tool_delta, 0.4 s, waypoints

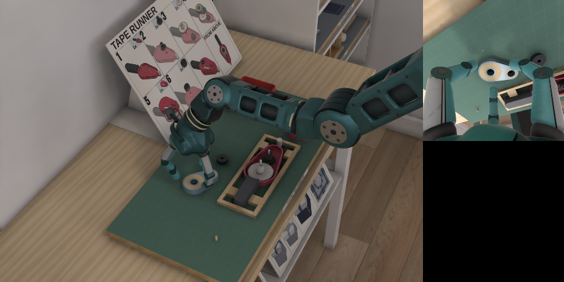R -74 1038 1007, 0 100 0, 100 0 8, 68, tips 0 -42 153, 37 21 153, -36 21 153. Camera 1098, -2 68 73, 100 3 0

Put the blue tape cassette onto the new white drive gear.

R500501520500500501490t500504499i498499499m502499499
